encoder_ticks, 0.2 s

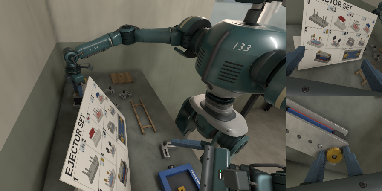R joints 83 44 -100 51 -85 75 167, 574 -421 947, 0 0 -100, -33 94 0, 34. L joints 1 42 6 127 -97 63 -13, 429 189 1093, 52 -75 -40, -71 -64 28, 110. Torso joints 487. Base. Camera 592 310 1424, -41 -70 -58, -89 46 7
2992,2554,910,2628,1085,2904,3946,34,2056,2521,2117,3497,946,2762,1904,110,487,0,0,2048

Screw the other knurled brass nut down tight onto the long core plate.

2990,2554,914,2629,1082,2905,3818,41,2056,2521,2117,3497,946,2762,1904,110,487,0,0,2048
